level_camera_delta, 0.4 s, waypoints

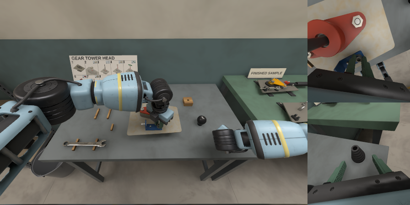R 396 522 275, 68 62 39, 50 -1 -87, 78. L 25 470 312, 0 100 1, 75 0 -66, 18. Base. Head 0 46. Camera 1335, 0 72 70, 100 0 0

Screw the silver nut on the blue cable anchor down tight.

R499500500 L500502500500593500496 B501500500
